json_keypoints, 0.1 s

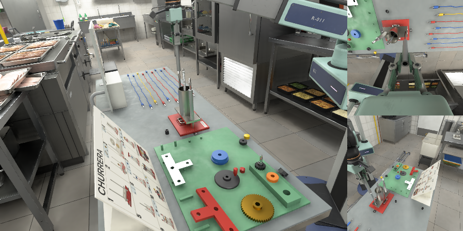R 758 -3 392, -1 1 -100, 51 -86 -1, 17. Base. Camera 543 965 568, 23 -84 -49, -97 -21 -9
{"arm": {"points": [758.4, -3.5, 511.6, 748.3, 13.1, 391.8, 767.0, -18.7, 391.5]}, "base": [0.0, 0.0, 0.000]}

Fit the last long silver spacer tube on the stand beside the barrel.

{"arm": {"points": [758.3, -3.5, 503.6, 752.6, 5.8, 383.7, 762.7, -11.4, 383.5]}, "base": [0.0, 0.1, 0.000]}
